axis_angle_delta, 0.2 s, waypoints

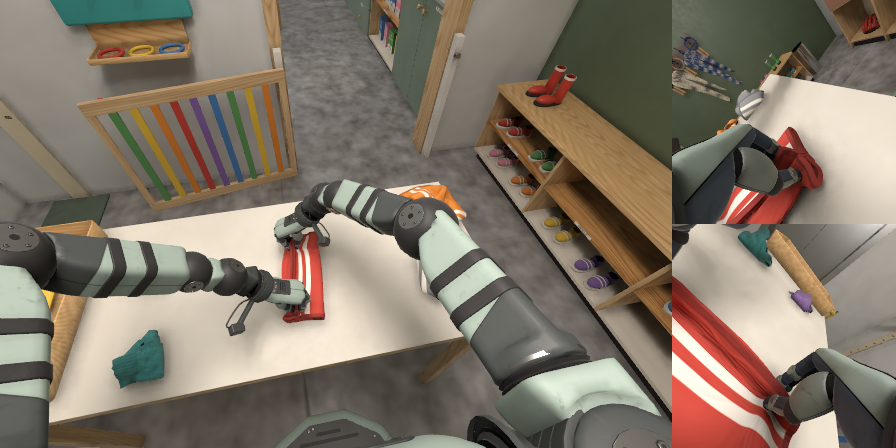R 590 31 19, 0 1 -100, 17 99 1, 5, tips 13 24 105, 18 41 105, 5 41 106, -11 39 102. L 413 30 19, 1 -9 -100, 3 100 -9, 5, tips 12 -29 105, 16 -46 106, 3 -45 105, -11 -41 103. Base. Head -10 52. Camera 127 -13 694, 60 -11 -79, -17 -99 0

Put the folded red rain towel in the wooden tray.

right position: -0.1 0.0 0.1; rotation: 0.20 0.97 0.12 0.2; gripper: 0.0; thumb: 0.3 3.3 -1.4; index: -0.2 -1.9 -1.0; middle: -0.1 -1.0 -0.6; ring: 0.0 0.0 -0.1
left position: -0.1 0.2 0.0; rotation: 0.70 0.66 0.27 0.5; gripper: 0.0; thumb: 0.5 -3.1 -1.5; index: 0.1 1.9 -0.8; middle: 0.1 0.9 -0.4; ring: 0.0 0.2 0.0
base: 0.0 0.0 0.0
head: 0.1 0.0
